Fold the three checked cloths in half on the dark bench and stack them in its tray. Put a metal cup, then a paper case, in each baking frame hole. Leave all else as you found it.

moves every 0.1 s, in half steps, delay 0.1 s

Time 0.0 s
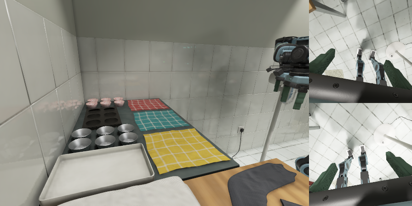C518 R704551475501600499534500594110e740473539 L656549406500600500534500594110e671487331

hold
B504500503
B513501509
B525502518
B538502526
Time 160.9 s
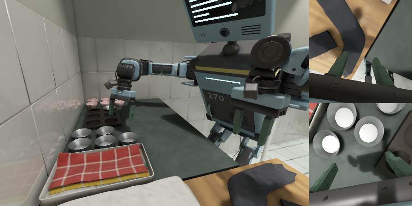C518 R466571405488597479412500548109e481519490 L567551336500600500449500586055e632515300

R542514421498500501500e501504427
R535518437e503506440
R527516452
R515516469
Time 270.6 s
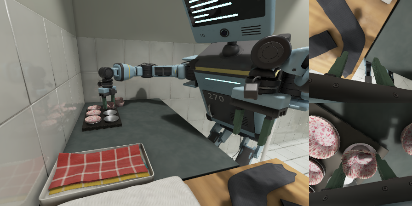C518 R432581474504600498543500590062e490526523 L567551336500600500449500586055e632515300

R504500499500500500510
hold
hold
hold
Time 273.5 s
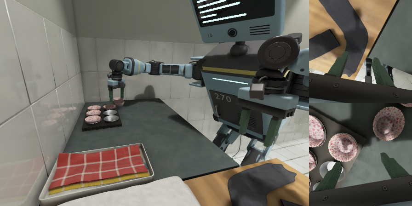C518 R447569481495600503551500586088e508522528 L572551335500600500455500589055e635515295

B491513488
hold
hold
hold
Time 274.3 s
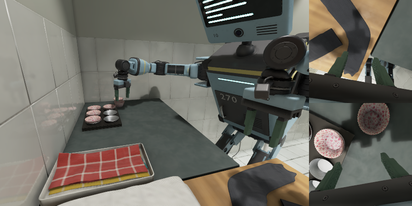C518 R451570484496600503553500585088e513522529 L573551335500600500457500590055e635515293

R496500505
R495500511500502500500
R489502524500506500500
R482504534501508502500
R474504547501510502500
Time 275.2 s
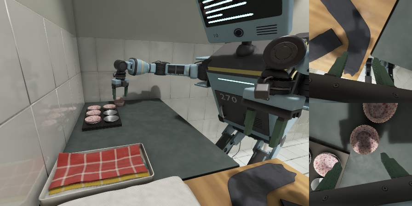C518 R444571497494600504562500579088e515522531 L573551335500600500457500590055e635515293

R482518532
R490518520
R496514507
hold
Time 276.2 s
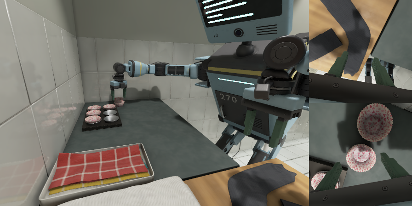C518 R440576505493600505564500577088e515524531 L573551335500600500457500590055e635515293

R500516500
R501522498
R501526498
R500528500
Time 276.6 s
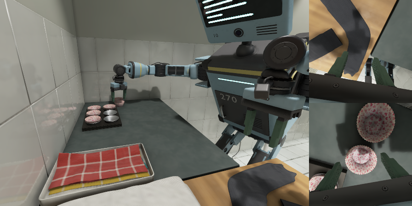C518 R440580505493600505564500577088e515525531 L573551335500600500457500590055e635515293

R500526500
R500522500
R500518500
R500514500e500496500
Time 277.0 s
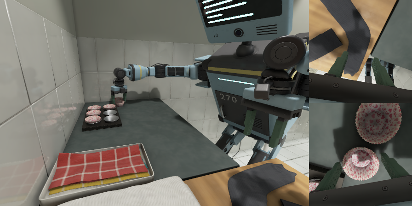C518 R440584505493600505564500577088e515527531 L573551335500600500457500590055e635515293

R500508500
R500502500
hold
hold
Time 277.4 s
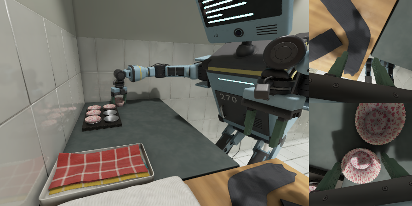C518 R440586505493600505564500577088e515526531 L573551335500600500457500590055e635515293

hold
R500500500500500500497
R500500500500500500496
hold
R500500500500500500497
hold
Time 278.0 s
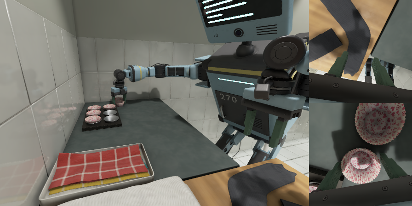C518 R440586505493600505564500577081e515526531 L573551335500600500457500590055e635515293

R500500500500500500497
hold
R500500500500500500497
hold
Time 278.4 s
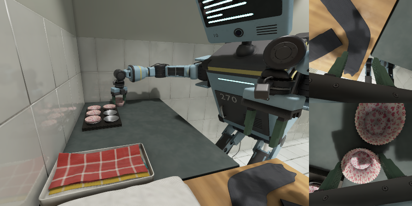C518 R440586505493600505564500577078e515526531 L573551335500600500457500590055e635515293

R500500500500500500497
hold
R500500500500500500497
hold
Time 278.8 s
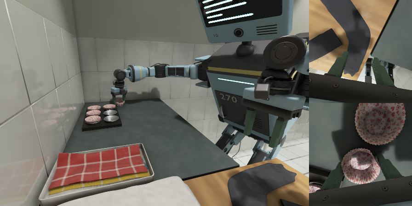C518 R440586505493600505564500577070e515526531 L573551335500600500457500590055e635515293

R500500500500500500497
hold
R500500500500500500497
hold
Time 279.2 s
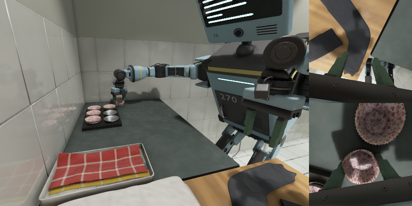C518 R440586505493600505564500577066e515526531 L573551335500600500457500590055e635515293

hold
R500496500500500500497
R502488501
R503476497
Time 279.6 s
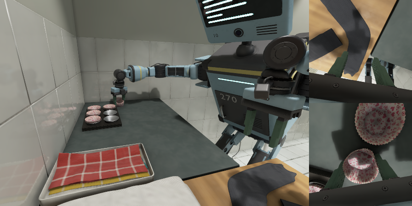C518 R440586505493600505564500577063e515526531 L573551335500600500457500590055e635515293

R504466493
R509460482
R513458469
R516462446
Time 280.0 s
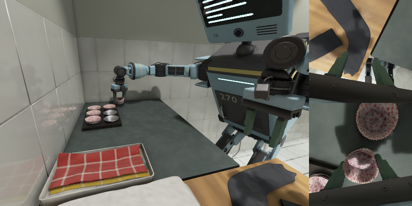C518 R442578502493600505564500577063e515524531 L573551335500600500457500590055e635515293

R516470425500498500500
R517480415500494500500
R515486413500490500500
R514490410500488500500e476494460
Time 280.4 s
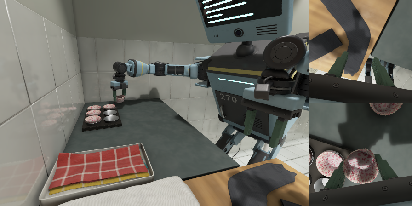C518 R445573486493600505562500578063e511523526 L573551335500600500457500590055e635515293

R512494410500488500500e476492455
R510498409500488500500
R508502410500488500500
R508504410500488500500
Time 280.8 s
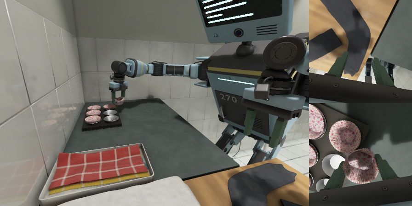C518 R447571467492600505555500584063e506523515 L573551335500600500457500590055e635515293

R508504410500488500500
R503504411500488500500
R500506415500488500500
R499508425500490500500
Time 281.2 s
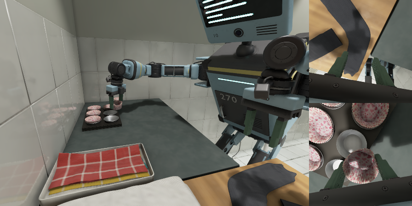C518 R448572447492600504547500588063e502524501 L573551335500600500457500590055e635515293

R498508437500494500500e491496445
R494508450
R490506462
R492508477
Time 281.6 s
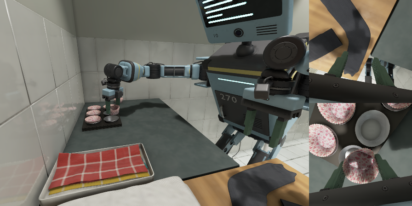C518 R447574435492600504543500590063e500524490 L573551335500600500457500590055e635515293

R493506488
hold
hold
R500500500
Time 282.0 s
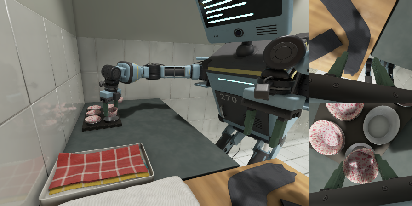C518 R446575432492600504543500590063e500524488 L573551335500600500457500590055e635515293

hold
hold
R500502500
R500504500
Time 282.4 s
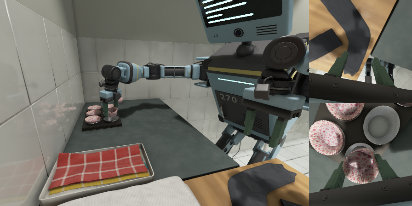C518 R446575432492600504543500590063e500524488 L573551335500600500457500590055e635515293

R498508499
R499512498499500498500
R501516498
R500516500
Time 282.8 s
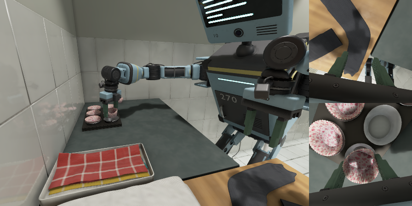C518 R446577432493600503543500590063e500525488 L573551335500600500457500590055e635515293

R500514500
R500512500
R500510500
R500506500
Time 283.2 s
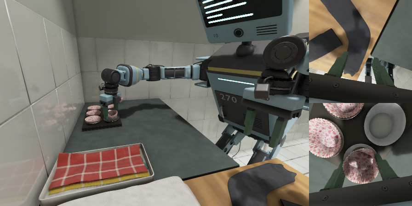C518 R446580432493600503543500590063e500527488 L573551335500600500457500590055e635515293

R500504500
hold
hold
R500500500500500500507
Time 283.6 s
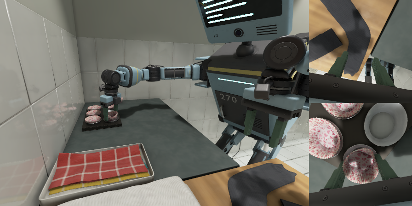C518 R446581432493600503543500590063e500527488 L573551335500600500457500590055e635515293

hold
hold
hold
R500500500500500500506
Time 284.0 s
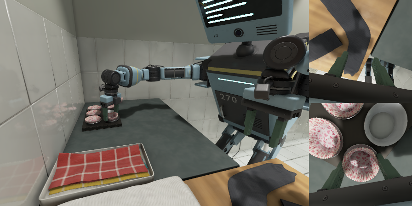C518 R446581432493600503543500590070e500527488 L573551335500600500457500590055e635515293

hold
R500500500498500499507
hold
R500500500500500500505
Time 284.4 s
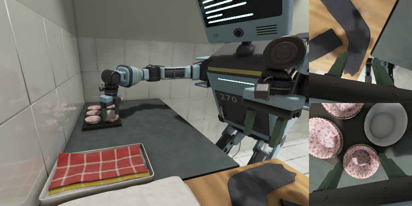C518 R446581432494600503543500590083e500527488 L573551335500600500457500590055e635515293

hold
hold
hold
R499492502
R499482502
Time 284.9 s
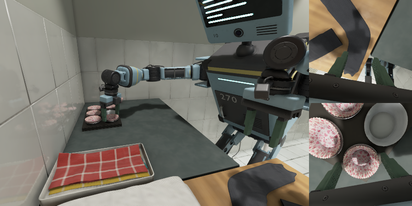C518 R446581432494600503543500590088e500527488 L573551335500600500457500590055e635515293

R499470510
R497464524
R492466548500504500500
R489472572500510500500
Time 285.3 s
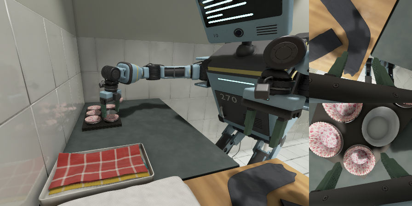C518 R445574435493600503544500590088e500524492 L573551335500600500457500590055e635515293

R488480590502518501500e509486563
R488486599502524501500e512488566
R487492602501528502500e512494564
R487496602503528503500e519498564
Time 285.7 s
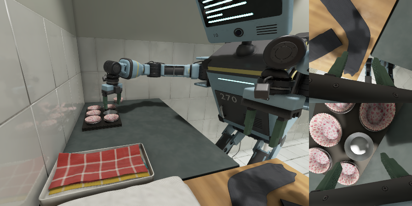C518 R443570455493600505556500583088e503522506 L573551335500600500457500590055e635515293

R486496604503528503500e515498555
R485498602502528501500e519500549
R485502602502528501500e521496548
R487502602501526502500
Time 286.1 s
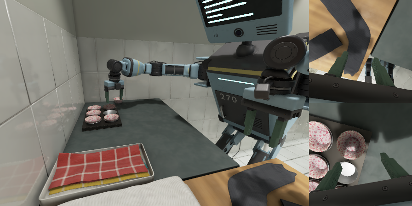C518 R440570475493599508571500571088e506522515 L573551335500600500457500590055e635515293

R486502604503526503500
R486504604503526503500
R487506602502524501500
R485508600502520501500
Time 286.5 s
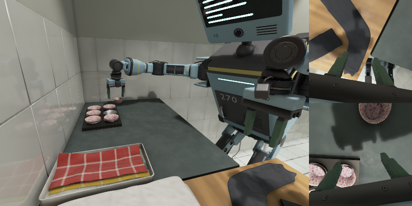C518 R437570500493599511585500553088e511522526 L573551335500600500457500590055e635515293

R487510594502512501500
R488512584
R490512570
R493512552
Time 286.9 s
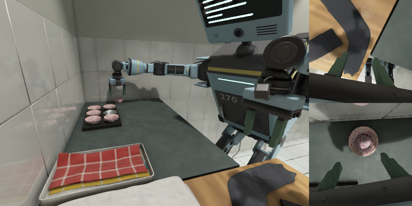C518 R435572518494599512588500547088e513522528 L573551335500600500457500590055e635515293

R495512532
R497512518
hold
hold
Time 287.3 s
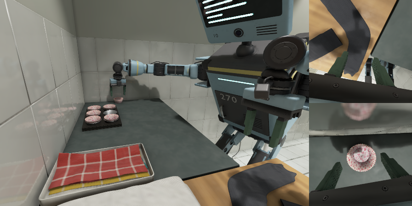C518 R433575526494599512588500547088e513523529 L573551335500600500457500590055e635515293

hold
hold
R500502500
R500506500
R500512500
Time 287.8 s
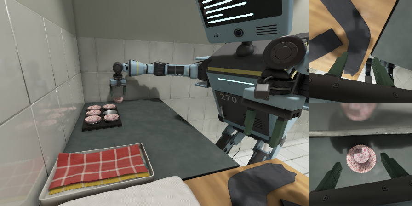C518 R434576526494599512588500547088e513523529 L573551335500600500457500590055e635515293

R500518500
R500522500
R500526500
R500526500
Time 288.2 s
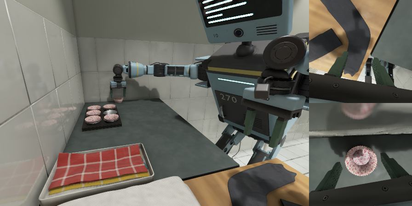C518 R433580526494599512588500547088e513525529 L573551335500600500457500590055e635515293

R500526500e504500501
R500524500
R500518500
R500514500
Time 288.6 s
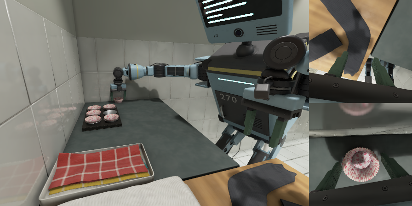C518 R434585526494599512588500547088e513526528 L573551335500600500457500590055e635515293

R500508500
hold
hold
hold
R500500500500500500497
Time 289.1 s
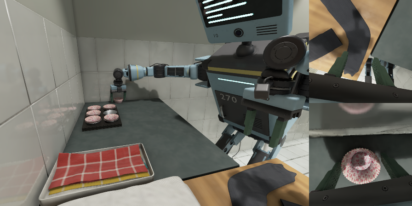C518 R434586526494599512588500547088e513526528 L573551335500600500457500590055e635515293

hold
R500500500500500500497
hold
R500500500500500500497
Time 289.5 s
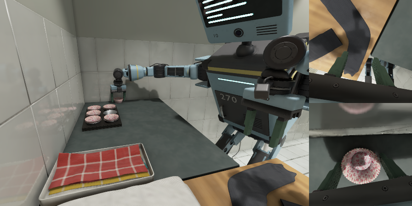C518 R434586526494599512588500547082e513526528 L573551335500600500457500590055e635515293

hold
R500500500500500500497
hold
R500500500500500500497
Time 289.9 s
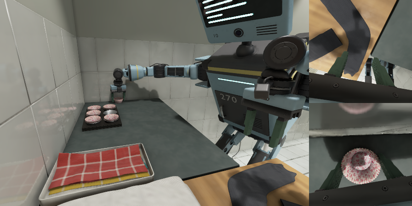C518 R434586526494599512588500547076e513526528 L573551335500600500457500590055e635515293

hold
R500500500500500500497
hold
R500502500500500500497
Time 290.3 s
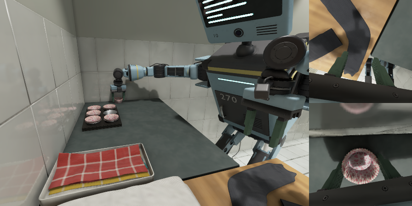C518 R434586526494599512588500547070e513526528 L573551335500600500457500590055e635515293

hold
R500500500500500500497
hold
hold
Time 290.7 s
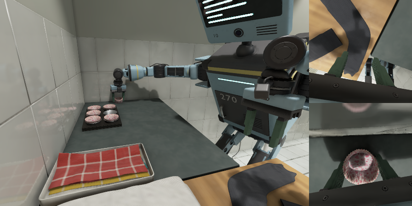C518 R434586526494599512588500547064e513526528 L573551335500600500457500590055e635515293

R500494500500500500497
R502488499
R505478497
R506468493
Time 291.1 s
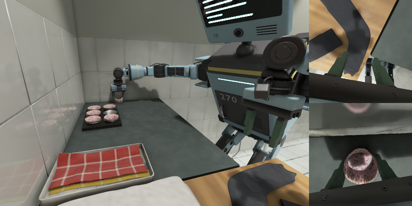C518 R434585526494599512588500547061e513526529 L573551335500600500457500590055e635515293

R509458482
R512456468
R516460446500498500500
R519468428500496500500
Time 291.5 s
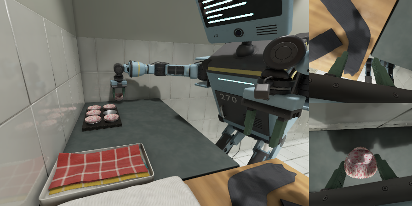C518 R437575519493599512588500547061e515523531 L573551335500600500457500590055e635515293

R518478418500486500500
R515486413498474499500
R514492410499470498500
R512496410501470498500e485494475
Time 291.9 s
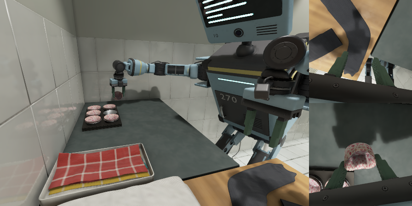C518 R440571500492599511580500561061e513523529 L573551335500600500457500590055e635515293

R510498409500468500500
R508498410498468499500
R506502408499470498500
R504504409499470498500
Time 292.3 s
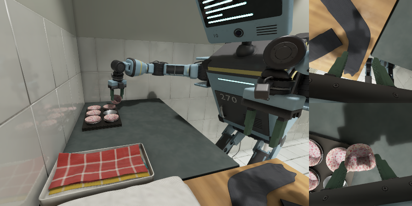C518 R442571483490599509565500576061e510522524 L573551335500600500457500590055e635515293

R501504411498470499500
R500506415500472500500
R497508424500478500500
R492508435500484500500e485496452
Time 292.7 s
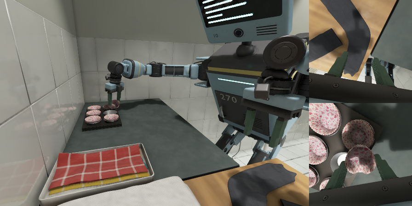C518 R442572462489599506546500589061e504524510 L573551335500600500457500590055e635515293

R487508450
R488508463
R490508478
R491504489
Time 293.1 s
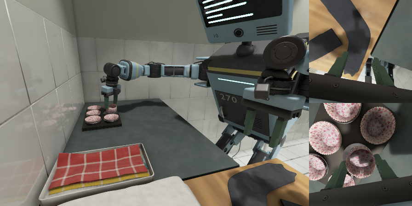C518 R439574454489599506543499590061e502523502 L573551335500600500457500590055e635515293

hold
R498500499
hold
hold
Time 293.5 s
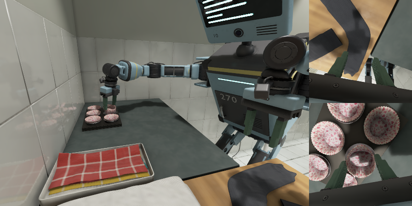C518 R438574453489599506543500590061e502523501 L573551335500600500457500590055e635515293

hold
hold
hold
hold
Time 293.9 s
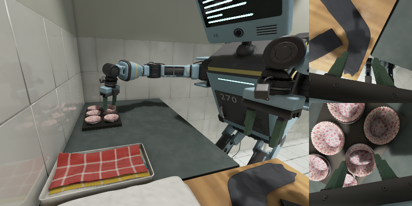C518 R438574453489599506543500590061e502523501 L573551335500600500457500590055e635515293

hold
hold
hold
R500502500
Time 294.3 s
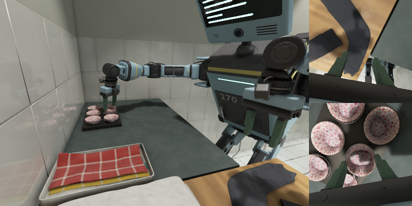C518 R438574453489599506543500590061e502523501 L573551335500600500457500590055e635515293

R500506500
R500510500
R498514499
R498514499
